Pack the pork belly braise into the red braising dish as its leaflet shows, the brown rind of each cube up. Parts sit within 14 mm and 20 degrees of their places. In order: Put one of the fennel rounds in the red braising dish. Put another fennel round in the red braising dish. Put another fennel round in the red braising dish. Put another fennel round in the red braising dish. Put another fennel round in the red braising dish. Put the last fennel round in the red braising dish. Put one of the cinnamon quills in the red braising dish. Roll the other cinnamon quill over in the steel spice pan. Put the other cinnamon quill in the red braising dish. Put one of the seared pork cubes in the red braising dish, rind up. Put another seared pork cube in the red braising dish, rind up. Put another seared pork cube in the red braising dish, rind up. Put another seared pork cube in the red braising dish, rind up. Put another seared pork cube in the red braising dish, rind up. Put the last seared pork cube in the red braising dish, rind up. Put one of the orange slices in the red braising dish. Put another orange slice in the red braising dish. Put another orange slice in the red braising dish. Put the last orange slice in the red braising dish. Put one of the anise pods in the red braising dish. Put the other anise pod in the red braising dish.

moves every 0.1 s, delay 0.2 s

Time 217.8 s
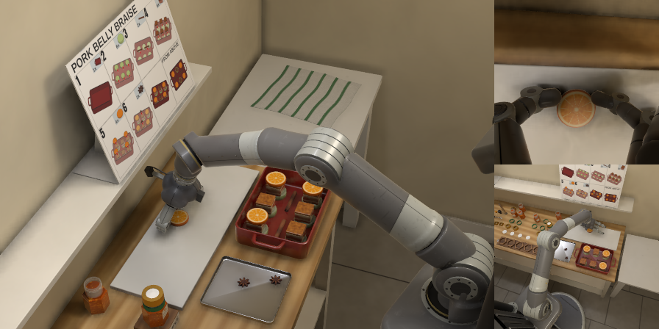C540 R441836599472595517536494593039t500467658i530625657m500530660r470622659e534731534

R508500497498500496500
R508500497498500496500
R508500497498500496500
R507500497498500496500
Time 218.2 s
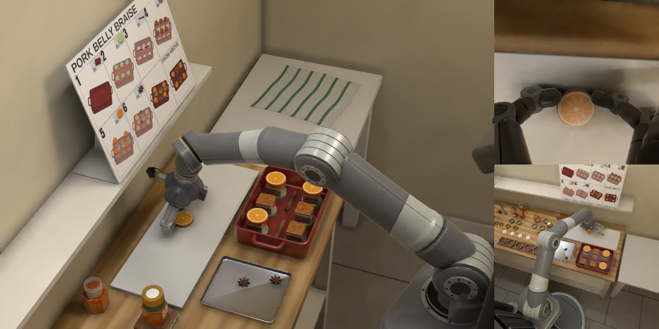C540 R445836598478596514535494593039t500467658i530625657m500530660r470622659e534732534

R507500498498500496500
R508501498498500497500
R508501497498499497500
R508500497498499496500
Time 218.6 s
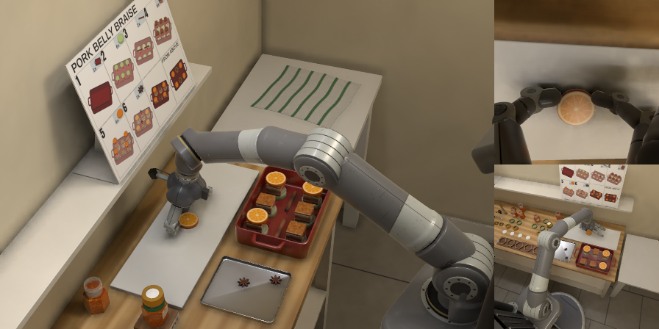C540 R448836597483598512535495593039t500467658i530625657m500530660r470622659e534732534

R507500497498500496500
R507500497498500496500
R508500497498500496500
R508501498498500496500
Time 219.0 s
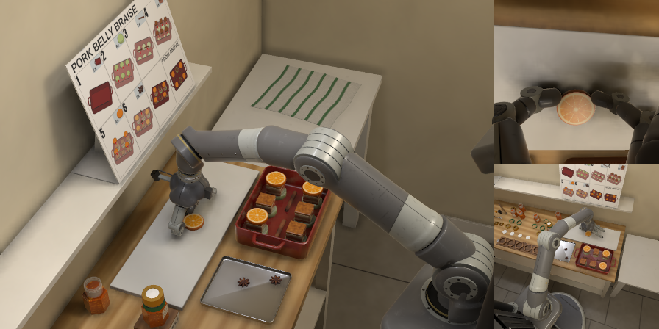C540 R451836595488599509534496594039t500467658i530625657m500530660r470622659e534732535

R508501498498500496500
R507500498498500497500
R505500498499500498500
hold
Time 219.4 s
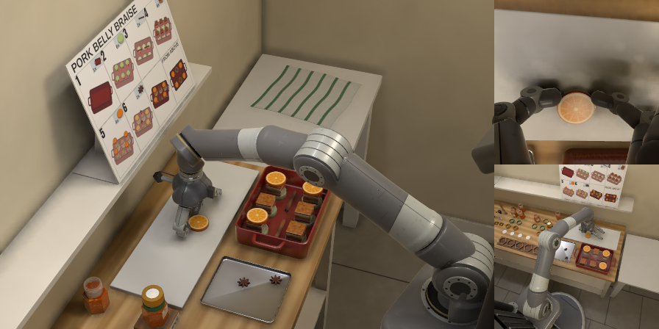C540 R455836594494600506534497594039t500467658i530625657m500530660r470622659e534732535

hold
hold
R500495500t500494503m500508506
R500490500t500491510m500511511
R500484500t500489511m500511510
